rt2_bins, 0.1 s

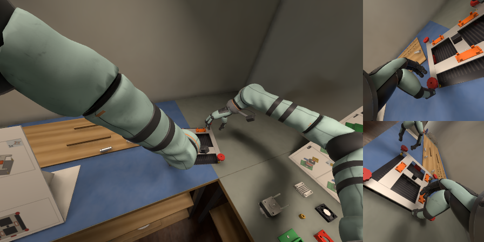R 555 -277 83, -1 1 -100, 33 94 0, 40, tips 13 13 105, 20 66 105, 5 66 105. L 448 -50 72, 0 0 -100, -96 -29 0, 41, tips 12 -13 104, 20 -66 106, 5 -66 105. Base. Head -12 30. Camera 192 -22 483, 72 -18 -67, -20 -98 4

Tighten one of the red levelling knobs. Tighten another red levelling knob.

0 145 126 128 128 128 144 128 128 128 128 128 128 128 128 128 128 128 128 128 128 128 128 127 128 128 128 128 128 128 128 128 128 128 128 128 128 128
